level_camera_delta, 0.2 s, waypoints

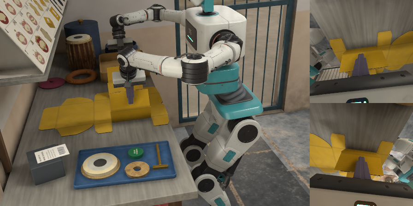R -206 675 1692, 7 91 -41, 99 0 16, 0. L -149 674 1342, -7 91 41, -99 0 -16, 0. Base. Camera 803, -3 46 89, 100 6 0

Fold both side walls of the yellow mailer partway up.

R502498484500500500500 L497497516500500500500 B500500500
